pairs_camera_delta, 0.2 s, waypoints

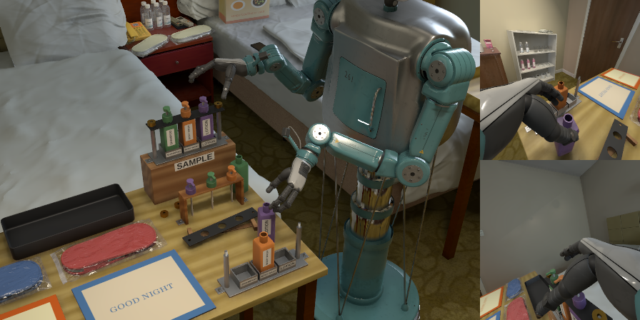R -96 -223 1836, -55 77 -32, -83 -50 23, 96, tips 15 -12 123, 21 106 124, 4 106 125. L 92 109 1723, -69 64 33, -12 -56 82, 66, tips 15 -6 125, 24 -87 126, 7 -88 125. Base. Camera 1220, -1 -83 -56

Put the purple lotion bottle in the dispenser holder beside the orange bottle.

R: position x=+0 y=+0 z=+0 | L: position x=-7 y=+30 z=+17 rotation rx=+0.0 ry=+0.5 rz=+0.3 grip=-1 thumb thumb_x=+0 thumb_y=+0 thumb_z=+0 index index_x=+0 index_y=+0 index_z=+0 middle middle_x=+0 middle_y=+0 middle_z=+0
